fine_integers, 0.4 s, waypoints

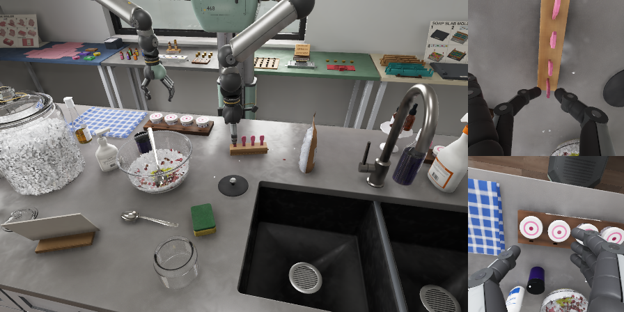R 399 -243 1057, 0 0 -100, -22 98 0, 78, tips 0 -50 145, 23 46 147, 0 46 147, -23 47 147. L 556 125 985, 0 2 -100, 96 27 0, 20, tips 0 23 145, 23 -101 131, 0 -15 147, -23 -100 131. Base. Camera 1437 333 1597, -77 -18 -62, -21 98 -3
39863,-24324,105683,-3509,31200,31,7823,0,-4951,14466,2303,4633,14687,0,4642,14663,-2303,4653,14690,55578,12535,98480,-18895,-24923,-188,1983,0,2253,14488,2303,-10091,13076,0,-1499,14665,-2303,-10047,13114,0,0,0

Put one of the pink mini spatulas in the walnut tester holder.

39830,-24349,105688,-3508,31200,28,7842,0,-4906,14467,2303,4603,14678,0,4678,14663,-2303,4616,14668,55565,12598,98102,-18912,-24940,-200,544,0,1483,14488,2303,-10252,12827,0,-723,14671,-2303,-10287,12880,-2,-8,-3
